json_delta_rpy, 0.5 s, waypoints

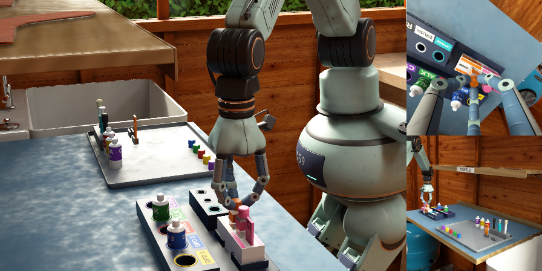R 409 397 102, -1 2 -100, -2 100 2, 16, tips 0 -16 146, 13 7 147, -15 8 146. Base. Camera 718 1226 512, -27 -91 -32, -96 29 -1

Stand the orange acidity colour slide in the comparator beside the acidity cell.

{"arm": {"position": {"x": 3.0, "y": -26.8, "z": 25.0}, "rotation": {"roll": 0.4, "pitch": -0.7, "yaw": 0.0}, "grip": 0.16, "thumb": {"thumb_x": 0.0, "thumb_y": -2.8, "thumb_z": 0.1}, "index": {"index_x": 3.4, "index_y": 2.0, "index_z": -0.2}, "middle": {"middle_x": -2.0, "middle_y": 1.6, "middle_z": -0.2}}, "base": {"forward": -0.2, "left": -0.1, "turn_left": 0.0}}
